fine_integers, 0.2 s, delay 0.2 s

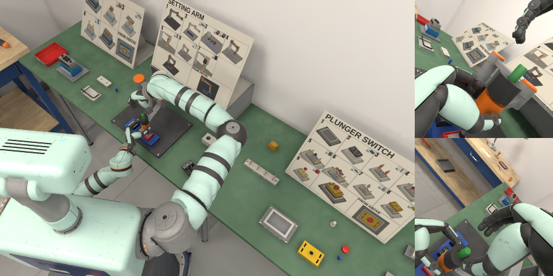R 495 7 208, -5 7 -100, 35 94 5, 46, tips 13 10 104, 20 68 106, 5 69 105. L 498 6 109, 77 -63 -9, -63 -77 0, 25, tips 12 -19 105, 20 -58 105, 5 -57 105. Base. Camera -136 -354 1089, 53 9 -85, 16 -99 0
49537,688,20821,-5419,-30349,-902,4621,1275,996,10410,1958,6850,10551,537,6904,10511,49798,607,10905,19155,-6843,17496,2534,1244,-1931,10452,2012,-5757,10543,516,-5692,10488,0,0,0

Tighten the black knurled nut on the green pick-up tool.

49402,568,17080,-3530,-31226,-108,4651,1284,963,10412,1953,6838,10551,534,6922,10514,49699,574,10969,19115,-6921,17490,1035,1414,-5063,9244,1835,-4009,10039,428,-3965,9698,4,10,2
